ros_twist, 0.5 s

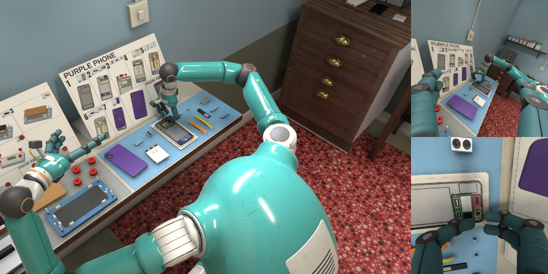R 576 -145 22, 12 -1 -99, 99 0 12, 13, tips 0 -16 130, 12 15 131, -12 13 130. L 447 268 290, 42 -91 -7, -85 -42 31, 126, tips 0 75 145, 12 -74 147, -12 -74 147. Base. Camera -226 504 967, 47 -52 -72, -71 -70 4

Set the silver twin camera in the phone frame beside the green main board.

right_twist: {linear: {x: -0.003, y: 0.015, z: 0.010}, angular: {x: -0.01, y: 0.01, z: 0.24}}
right_gripper: {position: 0.017}
right_thumb: {thumb_x: 0.000, thumb_y: -0.004, thumb_z: 0.000}
right_index: {index_x: 0.000, index_y: 0.003, index_z: -0.001}
right_middle: {middle_x: 0.000, middle_y: 0.006, middle_z: 0.000}
left_twist: {linear: {x: 0.000, y: 0.000, z: 0.000}, angular: {x: 0.00, y: 0.00, z: 0.00}}
left_gripper: {position: 0.126}
left_thumb: {thumb_x: 0.000, thumb_y: 0.000, thumb_z: 0.000}
left_index: {index_x: 0.000, index_y: 0.000, index_z: 0.000}
left_middle: {middle_x: 0.000, middle_y: 0.000, middle_z: 0.000}
cmd_vel: {linear: {x: 0.000, y: 0.000}, angular: {z: 0.000}}
